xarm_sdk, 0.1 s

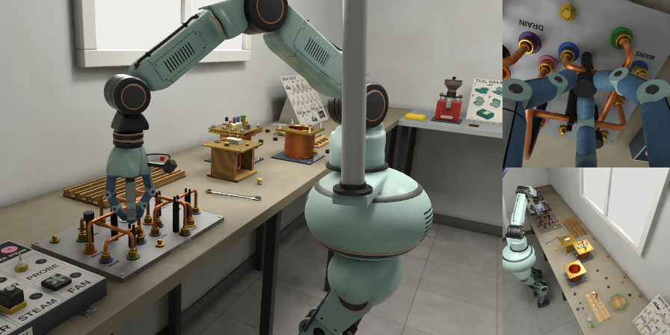R 301 516 937, 0 0 -100, 26 97 0, 17, tips 0 -18 146, 14 8 146, -14 8 146. Base. Camera -324 1173 1306, 45 -85 -28, -88 -48 5
arm.set_servo_cartesian([301.3, 516.3, 937.4, -179.8, 0.0, 165.2])
arm.set_gripper_position(103)
arm.move_thumb(0.0, -17.7, 146.5)
arm.move_index(14.1, 7.9, 145.8)
arm.move_middle(-13.9, 7.6, 145.9)
base.move(0.0, 0.0, 0.0)

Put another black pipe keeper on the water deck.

arm.set_servo_cartesian([300.4, 516.7, 935.4, -179.8, 0.0, 165.2])
arm.set_gripper_position(16)
arm.move_thumb(0.0, -11.7, 144.0)
arm.move_index(8.0, 3.4, 142.9)
arm.move_middle(-7.4, 4.0, 142.7)
base.move(0.0, 0.1, 0.0)
